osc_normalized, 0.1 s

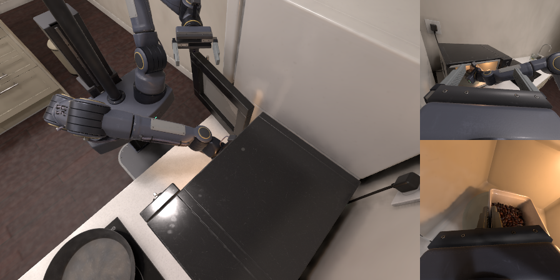R 710 122 1025, 87 27 -41, 42 -84 33, 7. L 387 193 1274, 79 -60 -7, -59 -80 11, 110. Camera 759 -128 1699, -33 32 -89, 71 70 -1

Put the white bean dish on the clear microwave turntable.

[0.029, -0.001, -0.025, 0.000, 0.000, 0.000, 1.00, 0.000, 0.000, 0.000, 0.000, 0.000, 0.000, -1.00]
